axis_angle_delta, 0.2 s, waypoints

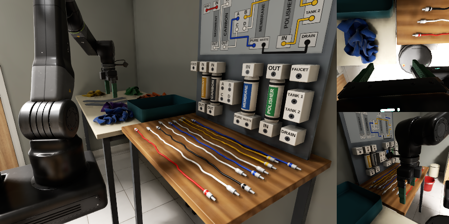R 322 368 984, 1 0 -100, 5 -100 0, 110. Base. Camera 96 -628 1171, 47 83 -29, 87 -50 -1

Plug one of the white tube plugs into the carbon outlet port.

position: 3.5 -2.0 1.0; rotation: 0.03 -0.22 0.98 7.2; gripper: 7.0
base: 0.0 0.0 0.0
